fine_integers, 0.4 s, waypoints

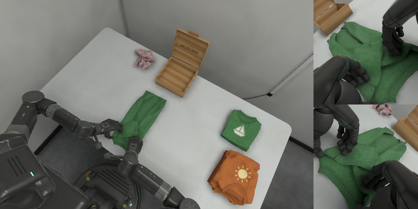R 366 -73 19, -4 13 -99, 94 34 0, 40, tips 15 19 124, 21 74 125, 4 74 125, -13 75 122, -27 77 109. L 380 46 18, -4 -13 -99, -94 34 -1, 39, tips 15 -20 124, 21 -74 125, 4 -74 125, -13 -74 122, -28 -76 109. Base. Camera 264 -312 1072, 34 22 -91, 53 -85 -1
36552,-7264,1851,-17394,-24838,-1229,3979,1485,1943,12390,2111,7413,12519,409,7431,12475,-1258,7489,12156,-2703,7665,10925,37994,4583,1783,17354,-24820,1292,3936,1524,-1952,12430,2107,-7423,12544,411,-7354,12463,-1272,-7449,12171,-2750,-7647,10949,0,0,0

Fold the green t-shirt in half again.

36472,-7286,1563,-17250,-24810,-1202,3777,1485,2092,12390,2112,7337,12519,404,7294,12595,-1257,7123,12149,-2703,7315,10925,37878,4572,1501,17315,-24818,1211,3675,1524,-2248,12430,2107,-7224,12544,406,-7389,12573,-1272,-7095,12166,-2748,-7406,10949,-3,-3,-1
